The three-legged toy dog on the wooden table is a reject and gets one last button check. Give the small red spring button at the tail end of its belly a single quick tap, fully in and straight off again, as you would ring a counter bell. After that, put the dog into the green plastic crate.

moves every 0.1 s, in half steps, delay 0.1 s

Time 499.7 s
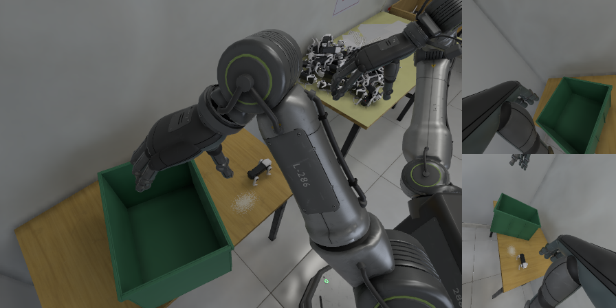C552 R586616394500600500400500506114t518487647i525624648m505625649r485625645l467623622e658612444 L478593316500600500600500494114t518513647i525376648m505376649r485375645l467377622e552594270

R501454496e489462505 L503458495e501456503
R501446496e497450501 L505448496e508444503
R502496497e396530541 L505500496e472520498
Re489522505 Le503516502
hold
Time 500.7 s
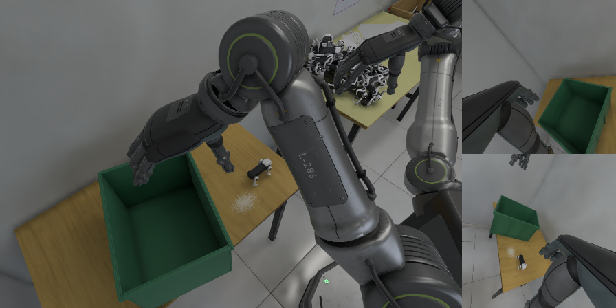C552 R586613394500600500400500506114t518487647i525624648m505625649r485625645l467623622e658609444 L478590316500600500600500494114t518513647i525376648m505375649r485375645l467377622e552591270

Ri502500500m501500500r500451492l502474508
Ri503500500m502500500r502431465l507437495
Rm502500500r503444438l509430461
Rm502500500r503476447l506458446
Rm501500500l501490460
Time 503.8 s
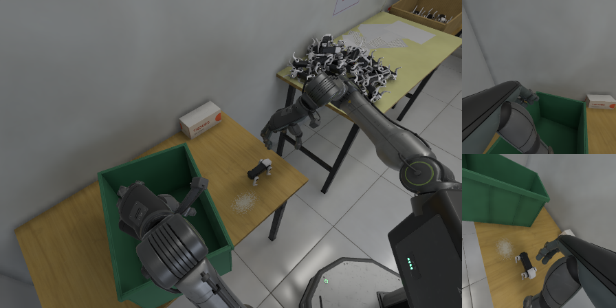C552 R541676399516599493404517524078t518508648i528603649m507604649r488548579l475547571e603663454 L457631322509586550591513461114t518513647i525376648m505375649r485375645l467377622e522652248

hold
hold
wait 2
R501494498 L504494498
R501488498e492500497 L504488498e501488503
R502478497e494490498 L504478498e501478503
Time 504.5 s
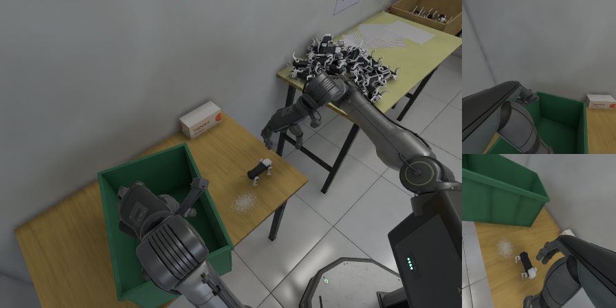C552 R541675399516599493404517524078t518508648i528603649m507604649r488548579l475547571e602662454 L458631321509586550591513461114t518513647i525376648m505375649r485375645l467377622e522651248

R504468498e497478498 L502468497e501468503
R504460498e497470498 L502460497e501460503
R503452499e494464498 L502452497e501452503
R501442498e491458496 L504444498e501444503
R502438497e489454495 L504438498e501438503
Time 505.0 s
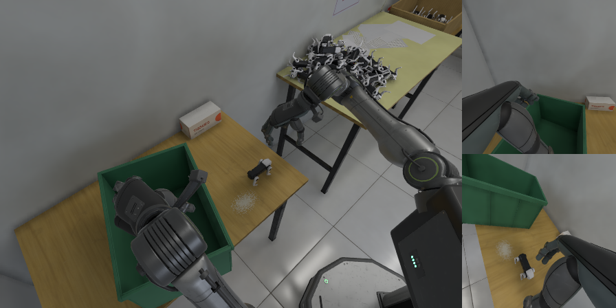C552 R541668399515599493404517524078t518508648i528603649m507604649r488548579l475547571e602654454 L458623321509586550591513461114t518513647i525376648m505375649r485375645l467377622e522643248

R502438497e491452496 L504438498e501438503
R504440498e494452498 L502440497e501440503
R503444499e494456498 L502444497e501444503
R503448499e494460498 L502448497e501448503
R501456498e494466498 L504454498e501454503
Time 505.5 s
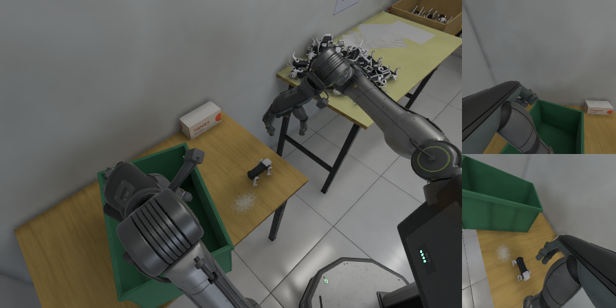C552 R541655399515599493404517524078t518508648i528603649m507604649r488548579l475547571e602642453 L458611321509586550591513461114t518513647i525376648m505375649r485375645l467377622e522631248

R502454497e494464498 L504454498e501454503
R502448497e494460498 L504448498e501448503
R504446498e494456498 L502446497e501446503
R504446498e494458498 L502448497e501446503
R504452498e497462498 L502452497e501452503
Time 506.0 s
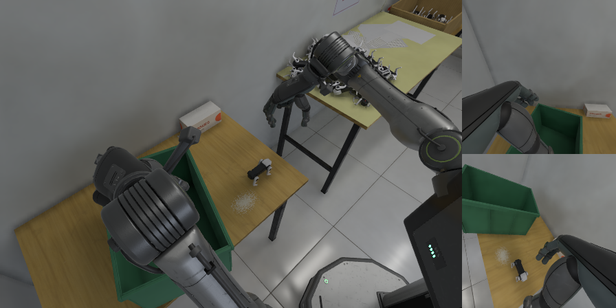C552 R541645399515599493404517524078t518508648i528603649m507604649r488548579l475547571e602632453 L458601321509586550591513461114t518513647i525376648m505375649r485375645l467377622e522620248

R501452498e494462498 L504452498e501452503
R501448498e494458498 L504448498e501448503
R502442497e494454498 L504444498e501444503
R504442498e497452498 L502444497e501442503
R504442498e494454498 L502442497e501442503
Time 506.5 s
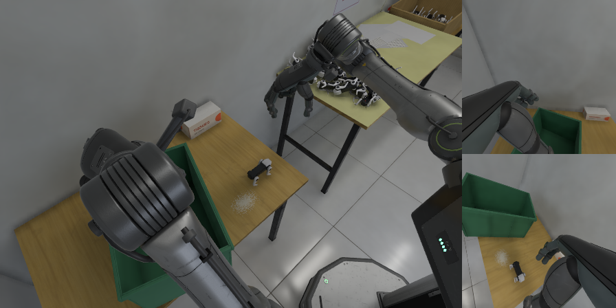C552 R541634399516599493404517524078t518508648i528603649m507604649r488548579l475547571e602621453 L458590321509586550591513461114t518513647i525376648m505375649r485375645l467377622e522609248

R504450498e497460498 L502448497e501448503
R502450497e494462498 L504450498e501450503
R502448497e494460498 L504448498e501448503
R502444497e492456497 L504444498e501444503
R504442498e494454498 L503442495e501442503
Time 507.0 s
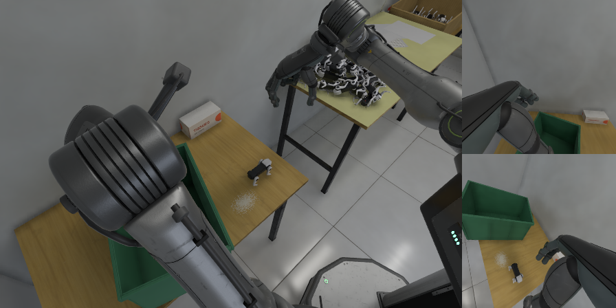C552 R541623399516599493404517524078t518508648i528603649m507604649r488548579l475547571e602610453 L458579321509586550591513461114t518513647i525376648m505375649r485375645l467377622e522599248

R504446498e494458498 L503446495e501446503
R504450498e494460498 L503450495e501450503
R501450498e494462498 L504450498e501450503
R501448498e494458498 L504448498e501446503
R504442498e494454498 L504444498e501442503
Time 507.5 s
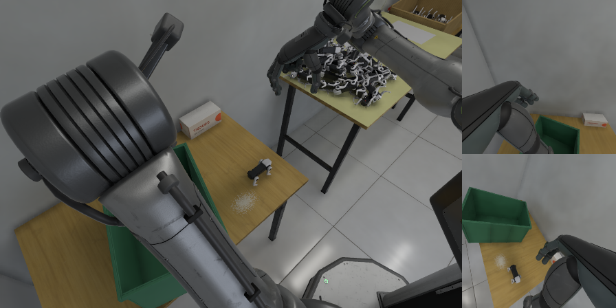C552 R541613399516599493404517524078t518508648i528603649m507604649r488548579l475547571e602599454 L458568321509586550591513461114t518513647i525376648m505375649r485375645l467377622e522588248

R504444498e494456498 L504446498e501444503
R504446498e494458498 L503446495e501444503
R502448497e492460497 L503448495e501446503
R502448497e494458498 L502448497e501446503
R504450498e497458498 L504450498e501450503
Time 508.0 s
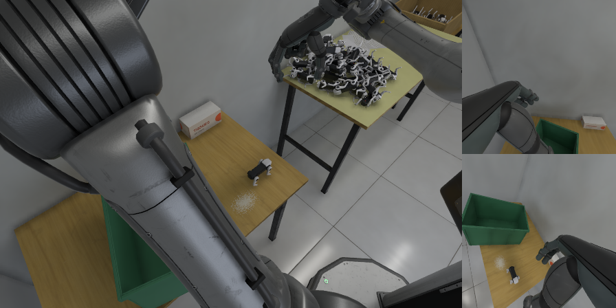C552 R541601399515599493404517524078t518508648i528603649m507604649r488548579l475547571e602588454 L458557321509586550591513461114t518513647i525376648m505375649r485375645l467377622e522577248

R504456498e498462499 L504456498e501456503
R504464498e498472499 L504466498e501464503
R502474497e497482498 L502474497e501472503
R502484497e494496498
hold
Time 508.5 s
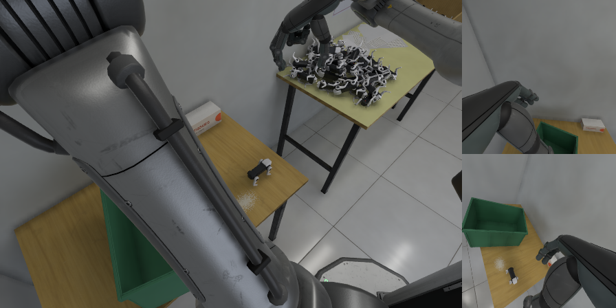C552 R541594399516599493404517524078t518508648i528603649m507604649r488548579l475547571e603580454 L458549321509586550591513461114t518513647i525376648m505375649r485375645l467377622e522570248

hold
L505494496
hold
hold
hold
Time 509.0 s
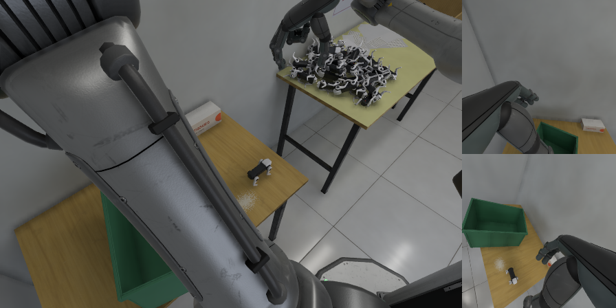C552 R541594399516599493404517524078t518508648i528603649m507604649r488548579l475547571e603580454 L458549321509586550591513461114t518513647i525376648m505375649r485375645l467377622e522570248

Rt500497500i500503500m500502500
Rt500494500i500506500m500506500 L502498497
Rt500491500i500509500m500509500
Rt500490500i500510500m500510500
Rt500489500i500510500m500510500
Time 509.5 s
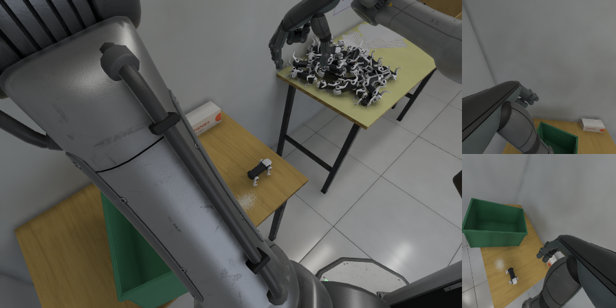C552 R541594399516599493404517524097t518498648i528614650m507613649r488548579l475547571e603580454 L458549321509586550591513461114t518513647i525376648m505375649r485375645l467377622e522570248

Rt500490499m500510500
Rt500493499i500505500m500508500
Ri500505499
hold
hold
R494526501502504501500t500506501i500495501m500498500
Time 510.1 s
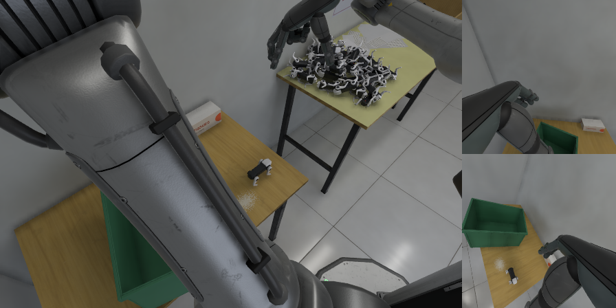C552 R541593399516599493404517524114t518487647i528625648m508624649r488548579l475547571e603580454 L458549321509586550591513461114t518513647i525376648m505375649r485375645l467377622e522570248

R486556503501508503500t500510501i500492501m500494500
R477596506501512503500t500512501i500490500m500491500
R470618509501516506500t500511500i500491500m500490500
R469634511501518506500t500510500i500490500m500490500
R470640509502518508500t500504500i500495500m500490500
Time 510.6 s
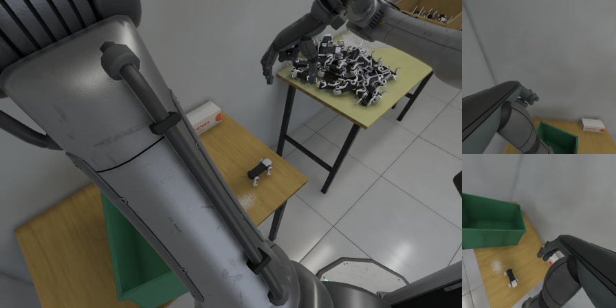C552 R535613401513599492406515532088t518504648i528609649m507612649r488548579l475547571e603599451 L458549321509586550591513461114t518513647i525376648m505375649r485375645l467377622e522570248

R471640507502520508500t500503500i500496500m500495500
R474638507502522508500i500497500m500496500
R475636505502522508500t500509500i500496500m500497500r500500499l500500499
R477634502503522507500t500501500i500500499m500499500l500499500
R480632501503522507500t500504500i500498500m500497500
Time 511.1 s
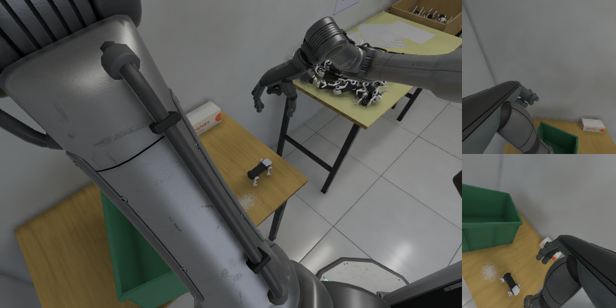C552 R528643402506599490412510546075t518511648i528603649m507604649r488548578l475547570e607632439 L458549321509586550591513461114t518513647i525376648m505375649r485375645l467377622e522570248

R484630499504524505500t500497500i500501500m500499500l500500501
R485628497506526506500t500497500i500500501r500500501
R487626494507526504500m500501500
R490624493509526504500
R493624493511526502500
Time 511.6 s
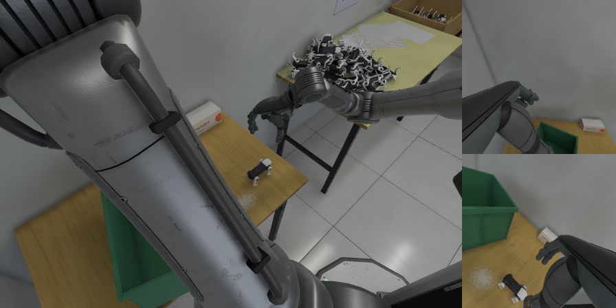C552 R524670402502600492421507561078t518508648i528604650m507603649r488548579l475547571e613659416 L458549321509586550591513461114t518513647i525376648m505375649r485375645l467377622e522570248

R496618492511526502500
R497608493512524501500i500500499
R499588494512520501500
R501568496511516502500
R501538496
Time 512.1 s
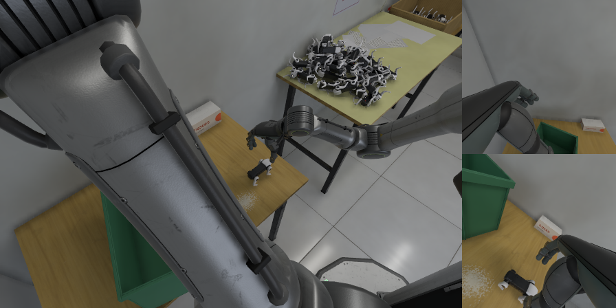C552 R523692402501600498433502574078t518508648i528604649m507604649r488548579l475547571e619674394 L458549321509586550591513461114t518513647i525376648m505375649r485375645l467377622e522570248

R502516497
hold
hold
R501498498
hold
R498516496t500503500i500495500m500496500
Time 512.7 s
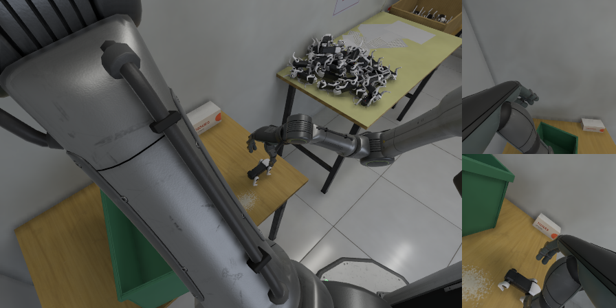C552 R523695402500600500434500575078t518508648i528604649m507604649r488548579l475547571e620675392 L458549321509586550591513461114t518513647i525376648m505375649r485375645l467377622e522570248

R494546498t500506500i500492500m500493500
R492576497501502498500t500509500i500490500m500490500
R491594499t500511500i500495500m500495500
R493592496t500503500i500495500m500495500
R498576496t500503500m500496500
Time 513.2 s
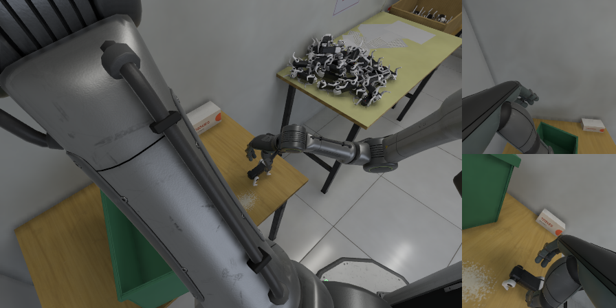C552 R521710402501600500434501576057t518519648i528593649m507594649r488548579l475547571e622678385 L458549321509586550591513461114t518513647i525376648m505375649r485375645l467377622e522570248

R502552497i500499500m500498499r500500499
Rt501515498i500494499m500493498r500500497l500500498
Rt500502500i500499500m500499500r499500500l501500500
Rm500501501r500500501
R501498498l500500501
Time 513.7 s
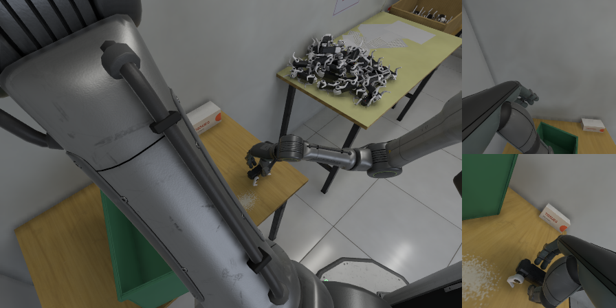C552 R521717402501600500434500576048t518523648i528590649m507589649r488548578l475547571e624679383 L458549321509586550591513461114t518513647i525376648m505375649r485375645l467377622e522570248

hold
Rt500502500i500499500m500498500
Rt500506500i500495500m500494500
Rt500509500i500492500m500491500
Rt500511500i500490500m500490500
Rt500511500i500490500m500490500
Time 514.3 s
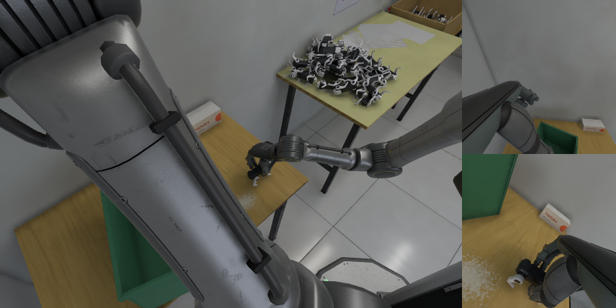C552 R521717402501600500434500576033t518531648i528582649m507581649r488548579l474547571e624679383 L458549321509586550591513461114t518513647i525376648m505375649r485375645l467377622e522570248

Rt500504500i500491500m500495500
Rt500506498i500498499m500496498
Rt502522493i499493497m500491495r500500497l501500497
Rt504536486i498487495m499485493r500500496
Rt504538484i497483494m499482492l501501497
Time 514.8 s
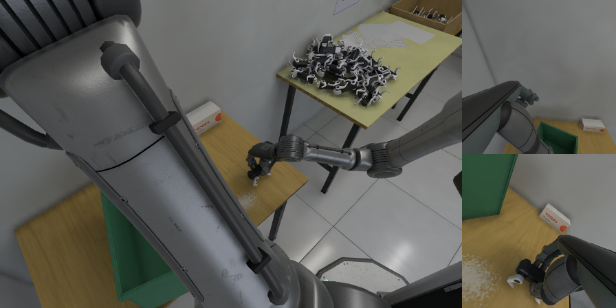C552 R521717402501600500434500576027t518534648i528579649m508579649r488548576l475547569e624679383 L458549321509586550591513461114t518513647i525376648m505375649r485375645l467377622e522570248

R501492498t504537485i497482494m499481492r500500497l501501497
R501476498i498481494r500500497l501501497
R501452498i498481494r500500497l500500497
R501424498r500501497l500500497
R501408498r500501497
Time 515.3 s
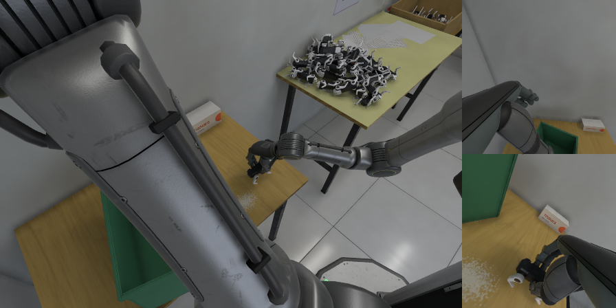C552 R521711402500600500435500576026t518535648i528579649m508579649r489548571l475548564e623678385 L458549321509586550591513461114t518513647i525376648m505375649r485375645l467377622e522570248

R501426498r499501497l500501497
R502458497500500500500
Rr500501498
Rl500501499
Rr500502499
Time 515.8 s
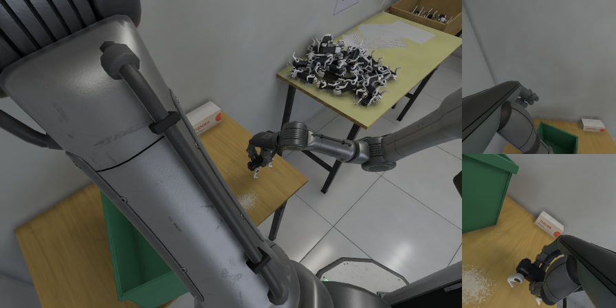C552 R521702402500600500435500576026t518535648i528579649m508579649r488550567l474549561e620677388 L458549321509586550591513461114t518513647i525376648m505375649r485375645l467377622e522570248

R503498499
Lt506497501i500497499m500499500
Lt540472501i502485493m500490499r500496499
Lt567437486i504468482m500474494r498484495l497495497
R501496498 Lt559408462i506461472m500457483r496470486l493491494
Lt514401446i505469474m500462480r495464477l489484487
Lt482429457i503483482m501477485r497477484l490483484
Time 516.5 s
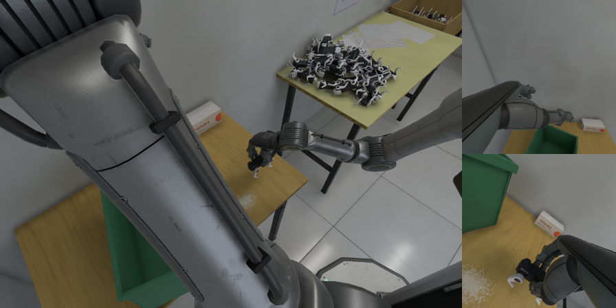C552 R521702402500600500435500576026t518535648i528579649m508579649r488551567l474549561e620677388 L458549321509586550591513461076t594432622i530340627m505337637r482349634l462371619e522570248

Lt476463477i501493492m501487488r498488490l493486486
Lt487490495i499501501m500495495l496491490
Lt497507506i492525521m499522515r500506505l499497497
Lt494524515i488562532m499580524r502553523l502524516
Lt482540514i492591523m501616486r506605501l512574517
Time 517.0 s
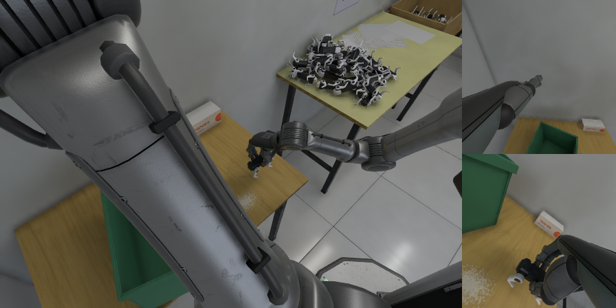C552 R521702402500600500435500576026t518535648i528579649m508579649r488551567l474549561e620677388 L458549321509586550591513461023t569385595i525351636m505337637r480338626l453356605e522570248

Lt466549502i498573507m503590449r508602454l519592479
Lt466542492i500538497m501540446r506555437l514563451
Lt477525494m501509473r502513461l511520456
Lt491511497i500503499
Rt503536485r499501499 Lt495505497r500500497l501500495
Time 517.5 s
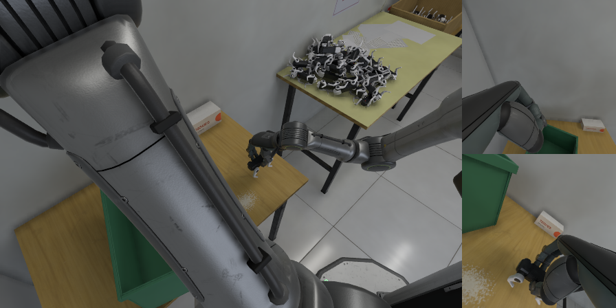C552 R521702402500600500435500576026t518535648i528579649m508579649r488551567l474549561e620677388 L458549321509586550591513461000t528443598i520436650m507448590r488452581l473454574e522570248

R498490492494500501500 L502504497502502501500i500501500
R493474481484502506500 L501516496506504502500i500505499
R485454468471504512500 L499534494513506502500i501506498
R478436457458506516500 L496548492519508503500
R474424449448506516500 L494560491522508503500
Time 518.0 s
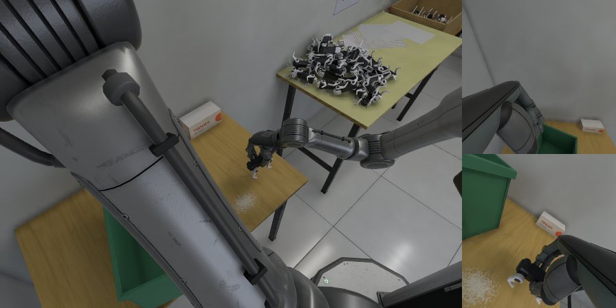C552 R519697398496599490436505576026t518535648i528579649m508579649r488551567l474550561e618674393 L457552321509584553590516460000t525447596i521443648m507449589r488452579l473454571e521577246

R470416444444504516500 L493564493524510504500
R469412441441504516500 L496566492527510503500
R469410439440506515500 L497568493527510503500
R469408434438506514500 L497570491527508503500
R469408431436506513500 L498572492528508504500
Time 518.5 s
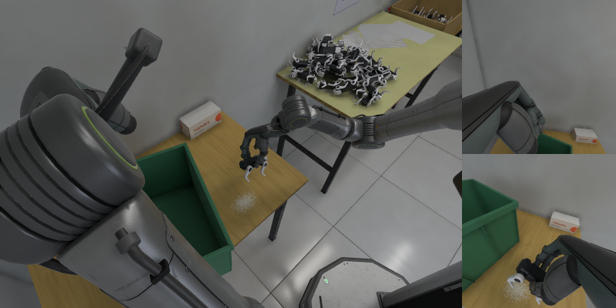C552 R512680384483586452437528572026t518535648i528579649m508579649r488551567l474550561e613665408 L455566321511574567587526457000t525447596i521443648m507449589r488452579l473454571e523597240

R467412430435508512500 L499572490529506503500
R465416429434508509500 L502570489529506503500
R464418428433508506500 L504568491527506503500
R461420429433508506500 L506568492527506503500
R458424429433510506500 L507568493527504503500
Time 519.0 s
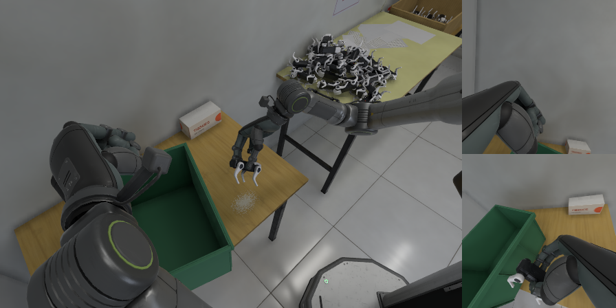C552 R504661368475554420438554556026t518535648i528579649m508579649r488551567l474550561e607659414 L455581320513559579584536459000t525447596i521443648m507449589r488452579l473454571e528616236

R456430428435510507500 L508568491527502503500
R453432426435510507500 L508568491527502503500
R449434425435510507500 L511568491525500502500
R445440423435510507500 L511568491525500502500
R442444421435510507500 L513568492525498502500
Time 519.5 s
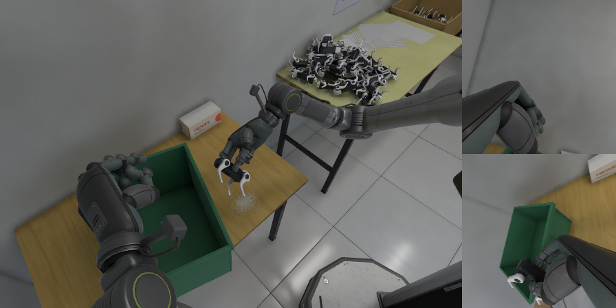C552 R493644352467510406438572530026t518535648i528579649m508579649r488551567l474550561e602662406 L456595319513544589582545466000t525447596i521443648m507449589r488452579l473454571e537633235

R440448420435510507500 L514568493526498500500
R439452419435510505500 L515568491526498500500
R442456421439510505500 L517562492523496501500
R448462427445508504500 L516554494521496502500
R459470439455508503500 L513544494516496501500
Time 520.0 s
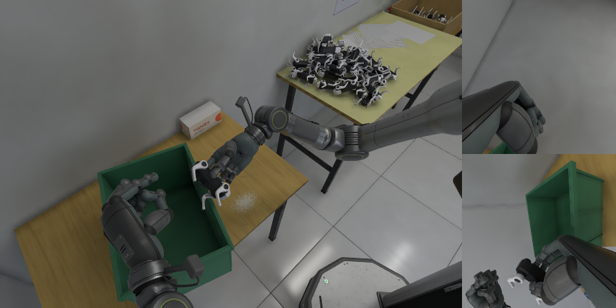C552 R480632336462466414436576499026t518535648i528579649m508579649r488551567l474550561e595669386 L458609319511527596582552476000t525447596i521443648m507449589r488452579l473454571e547646235

R470478451464506500500 L512534496513498499500
R479484467476506501500 L509522497510498499500
hold
hold
hold
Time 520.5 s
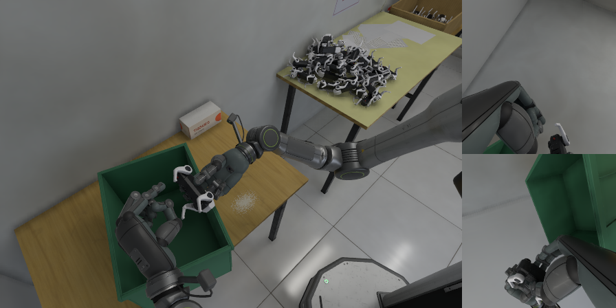C552 R474628328459449425434574485026t518535648i528579649m508579649r488551567l474550561e592671376 L460615318509520598583554482000t525447596i521443648m507449589r488452579l473454571e551650236

hold
hold
hold
L504496498
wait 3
L516512523
L526526544
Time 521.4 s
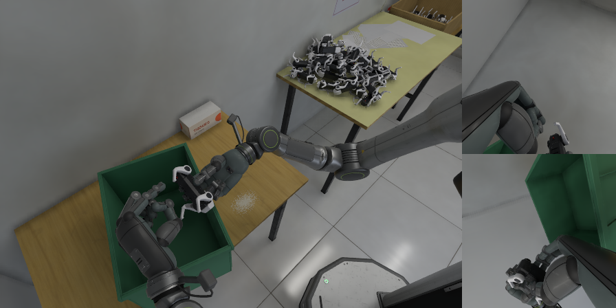C552 R474628329459449425434574485026t518535648i528579649m508579649r488551567l474550561e592671376 L460615319509520598583554482000t525447596i521443648m507449589r488452579l473454571e551650237

L535536559
L535536556
L525524538
L511508512i499497501
R502496494t504535486m499480492 L490484475i499497501
